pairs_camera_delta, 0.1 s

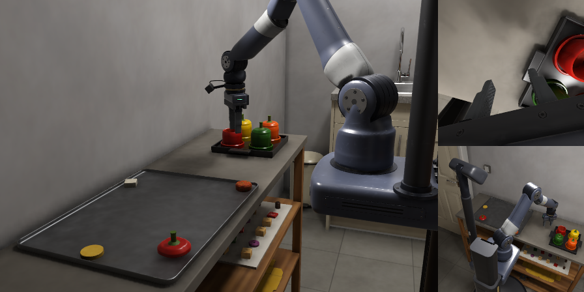R 56 -63 1425, 3 96 28, -25 -26 93, 53. Base. Camera 461, -3 -96 -28

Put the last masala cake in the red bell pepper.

position x=+2 y=+21 z=-47 rotation rx=-0.1 ry=+1.5 rz=+0.2 | base forward=+0 left=+0 turn_left=+0.0
